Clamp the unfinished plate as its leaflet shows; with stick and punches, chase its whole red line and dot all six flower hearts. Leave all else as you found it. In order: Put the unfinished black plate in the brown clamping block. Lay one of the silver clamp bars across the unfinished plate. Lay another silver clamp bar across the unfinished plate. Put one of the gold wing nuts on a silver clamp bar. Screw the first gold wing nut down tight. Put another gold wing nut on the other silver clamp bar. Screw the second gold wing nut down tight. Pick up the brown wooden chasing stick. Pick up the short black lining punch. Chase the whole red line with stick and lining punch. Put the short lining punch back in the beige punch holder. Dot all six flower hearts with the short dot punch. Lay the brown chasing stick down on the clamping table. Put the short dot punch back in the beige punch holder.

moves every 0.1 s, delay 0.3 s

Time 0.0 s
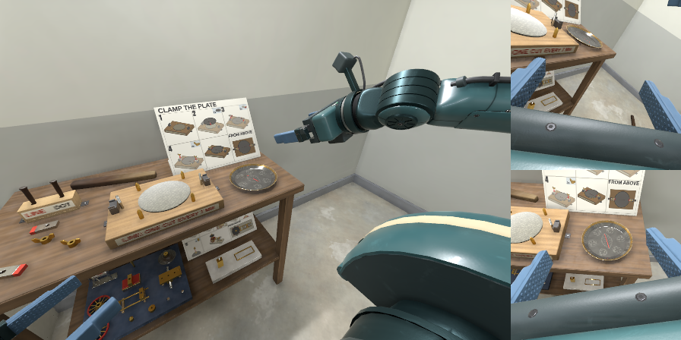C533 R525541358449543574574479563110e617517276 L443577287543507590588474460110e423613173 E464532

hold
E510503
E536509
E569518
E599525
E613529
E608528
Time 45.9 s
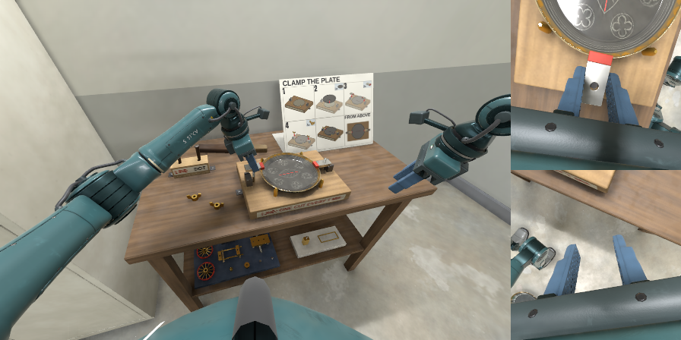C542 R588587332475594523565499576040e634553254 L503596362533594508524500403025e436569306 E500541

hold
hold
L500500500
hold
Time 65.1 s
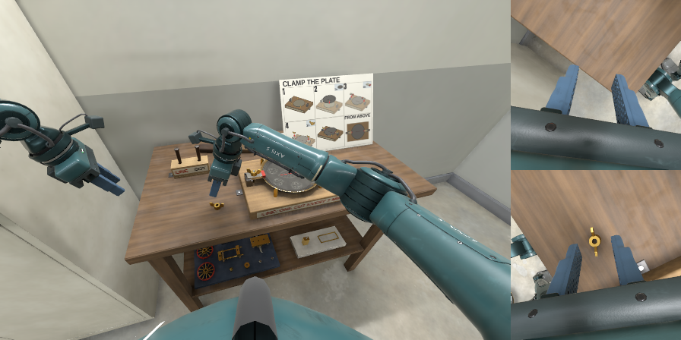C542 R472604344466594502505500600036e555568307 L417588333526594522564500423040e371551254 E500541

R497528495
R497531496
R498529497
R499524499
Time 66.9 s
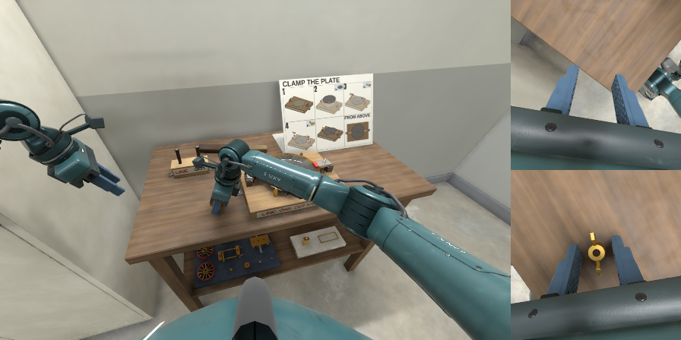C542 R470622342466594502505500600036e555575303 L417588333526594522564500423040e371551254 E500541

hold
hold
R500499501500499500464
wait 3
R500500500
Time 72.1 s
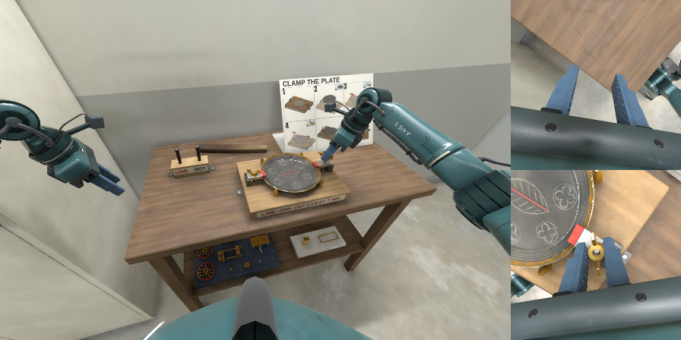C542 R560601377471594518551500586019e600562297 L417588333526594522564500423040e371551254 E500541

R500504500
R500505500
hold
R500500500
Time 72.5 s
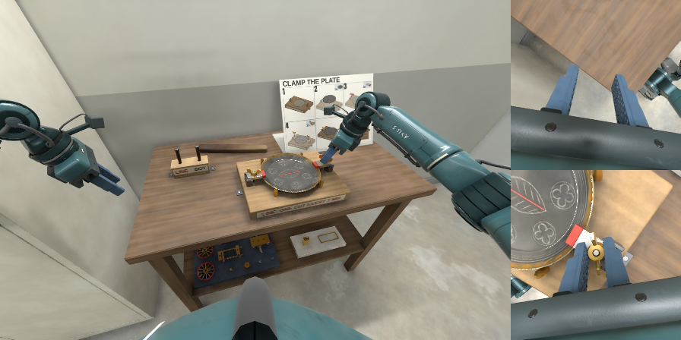C542 R560603377471594518551500586019e600563297 L417588333526594522564500423040e371551254 E500541

hold
hold
hold
hold
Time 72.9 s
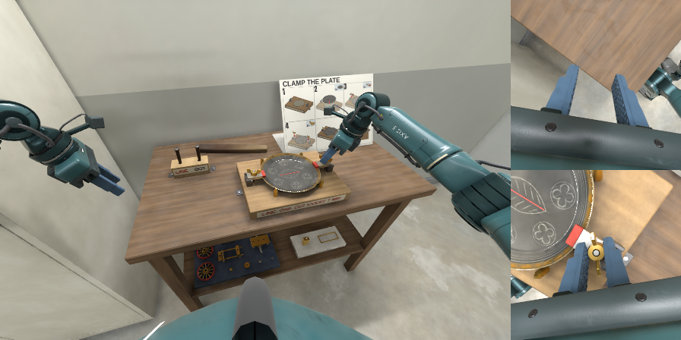C542 R560603377471594518551500586019e600563297 L417588333526594522564500423040e371551254 E500541

hold
R501501500496500494528
R502501500493500489500
R502501499491501486500
R501500498491501486500
R499500495492500486500
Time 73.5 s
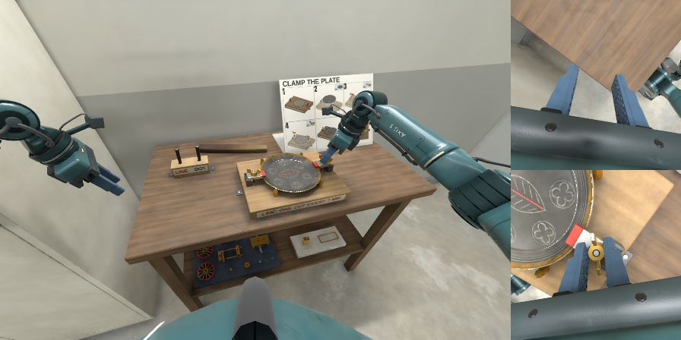C542 R560603377478597513551500586028e596561299 L417588333526594522564500423040e371551254 E500541

R499500492492500487500
R505500486495501492500
R511500481498502497500
R505500476500502500500
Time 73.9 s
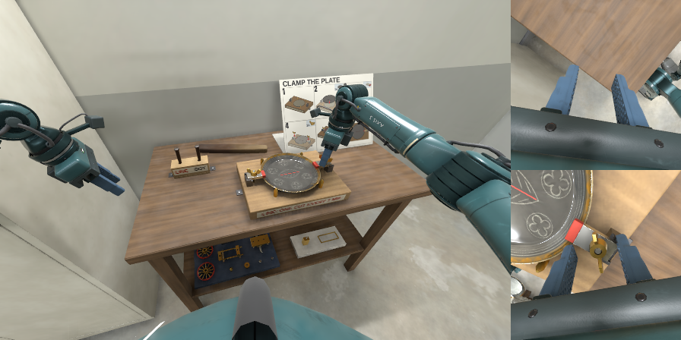C542 R560603375497600501552500586047e588556304 L417588333526594522564500423040e371551254 E500541

R490500476500502500500
R478500488500502500500
R473500500499502500500
R474500513499502500500
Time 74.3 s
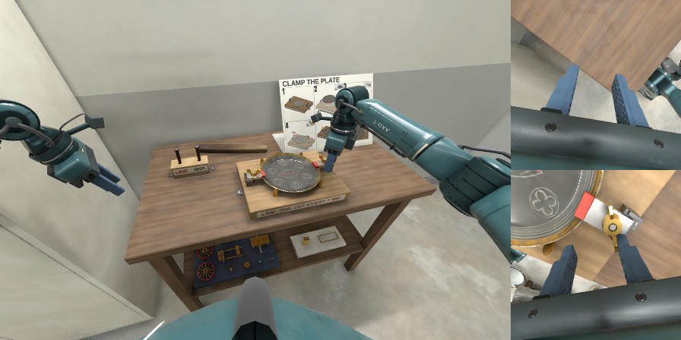C542 R561603367500600500554500584047e596558300 L417588333526594522564500423040e371551254 E500541

R479500521500502500500
R493499525
R510499524501502501500
R522500513
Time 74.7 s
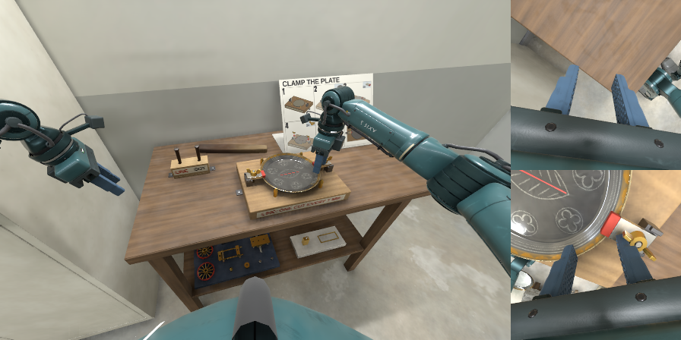C542 R552603370501600499557500582047e587558305 L417588333526594522564500423040e371551254 E500541

R526500501501502500500
R525500488500503499500
R520500479
R504500475500502500500
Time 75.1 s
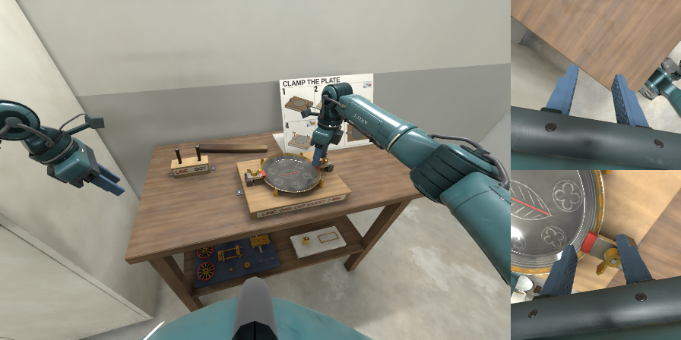C542 R558603376499600500559501581046e585555306 L417588333526594522564500423040e371551254 E500541

R489500476500502500500
R477500488499503500500
R473500502
R475500515499502500500
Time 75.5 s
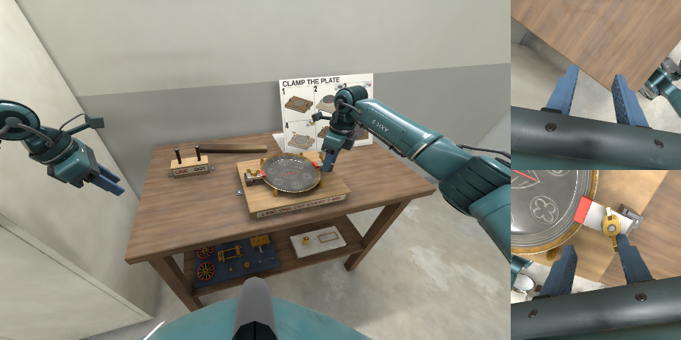C542 R560603367500600500562500579047e595558300 L417588333526594522564500423040e371551254 E500541

R481500522500502500500
R495500526501502500500
R512500523500502500500
R523500511500502500500
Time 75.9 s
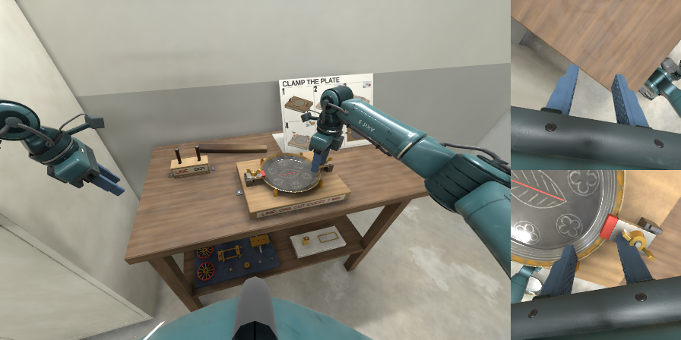C542 R551603371500600499565501576047e586557305 L417588333526594522564500423040e371551254 E500541

R526499498501502500500
R524500485501502500500
R517500477500503499500
R502500475
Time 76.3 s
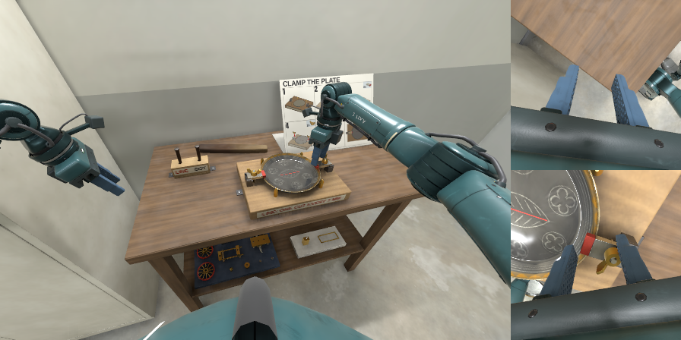C542 R558603376500600499567501574047e585555306 L417588333526594522564500423040e371551254 E500541

R486500478500502500500
R477500491500502500500
R473500504499502500500
R476500518499502501500
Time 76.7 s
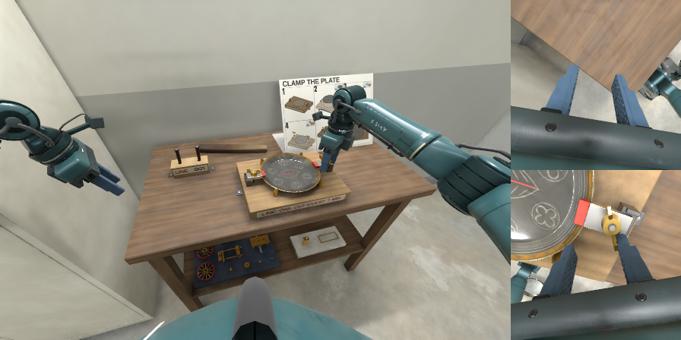C542 R559603367501600500569499572047e595558301 L417588333526594522564500423040e371551254 E500541

R483500524500502501500
R499500526501502500500
R515500521501502500500
R524500509501502500500
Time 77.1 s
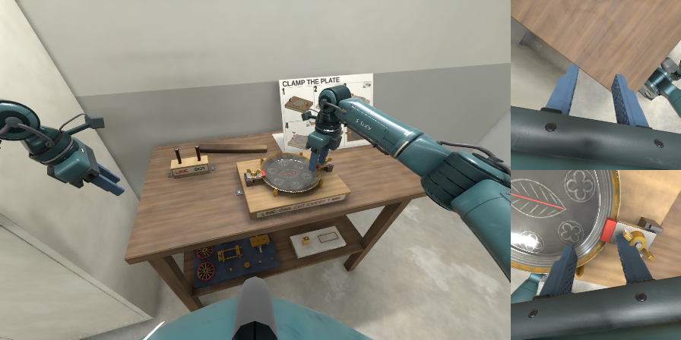C542 R551603372500600499572501570047e585557306 L417588333526594522564500423040e371551254 E500541

R525500497500502500479
R520500496
R513501500
R507501502
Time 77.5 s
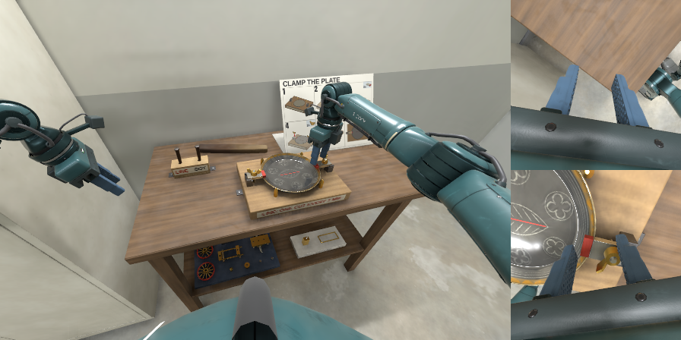C542 R558603377500600500574500568043e584555306 L417588333526594522564500423040e371551254 E500541

hold
hold
hold
hold
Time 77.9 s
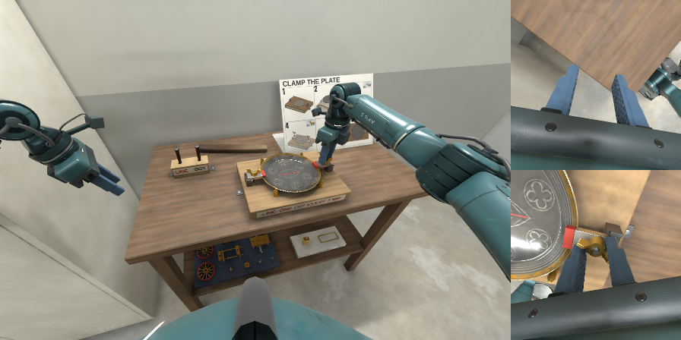C542 R561604377500600499574501567025e585554306 L417588333526594522564500423040e371551254 E500541

hold
R500500500500521500500
R499500500500543499500e497505500
R499500500500553499500
R499500501500552500500
R500500501500545500497
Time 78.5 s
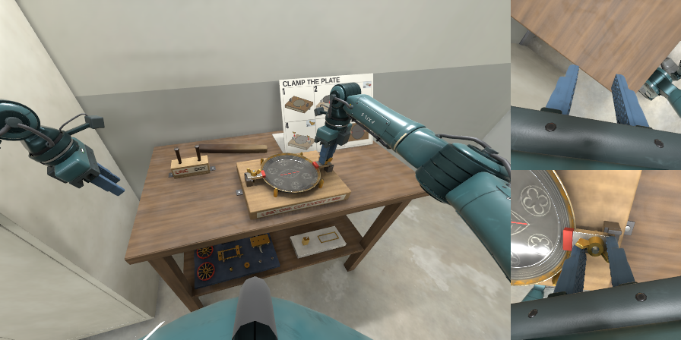C542 R561604377500600499590500543026e585555306 L417588333526594522564500423040e371551254 E500541

R500500501500538500509
R500500500500534499500
R500500500500531499500
R500500500500523500500
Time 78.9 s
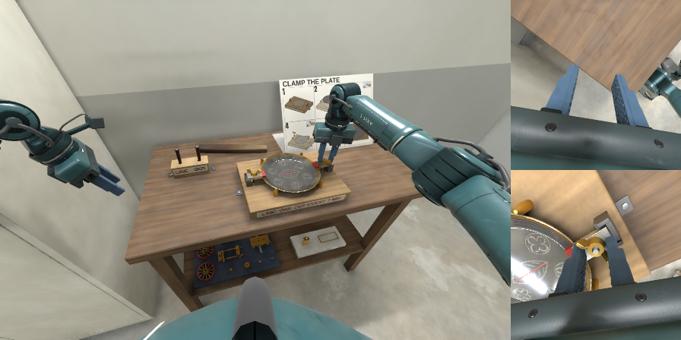C542 R561604377500600499598500480026e584557306 L417588333526594522564500423040e371551254 E500541

R500500500500516500500
R500500500500497500500
hold
hold
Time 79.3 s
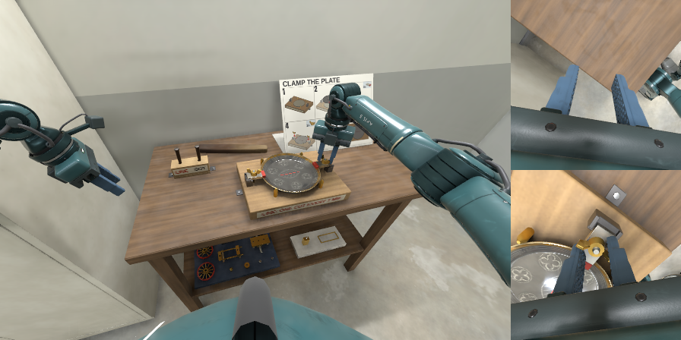C542 R561604377500600500587500451027e584557306 L417588333526594522564500423040e371551254 E500541

hold
hold
R500498500500495500509
R500494500500490500500
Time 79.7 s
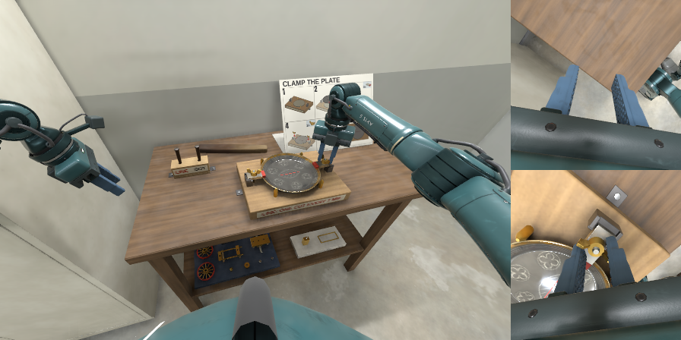C542 R561604377500600500590500457025e584557306 L417588333526594522564500423040e371551254 E500541

R500481500500487500500
R500470500500487500491
R500467500500491500500
R499474500500496500500
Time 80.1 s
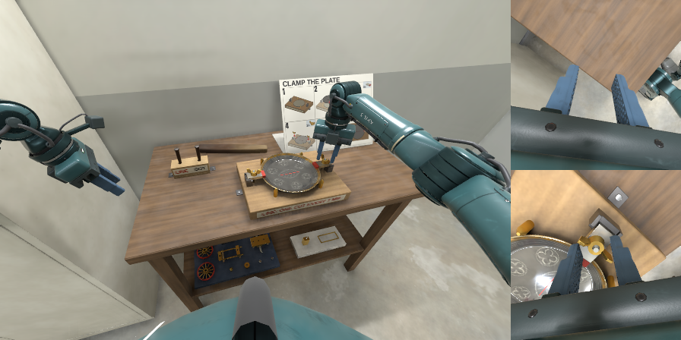C542 R561600377500600499595499468034e584555306 L417588333526594522564500423040e371551254 E500541

R499486500
R500495500500499500500
hold
hold
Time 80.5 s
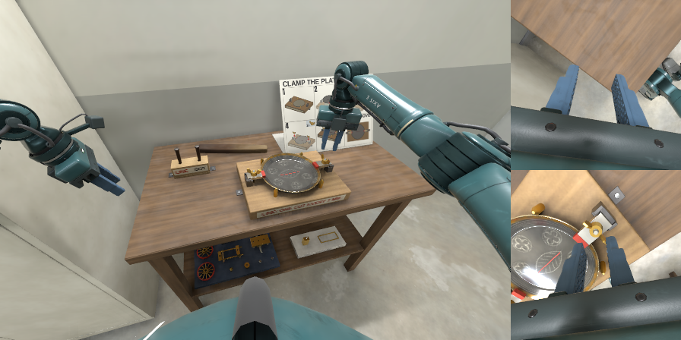C542 R561590377501600500597499476025e584550307 L417588333526594522564500423040e371551254 E500541

R500500500
B502497505
B505492514
B509485525
B513480535
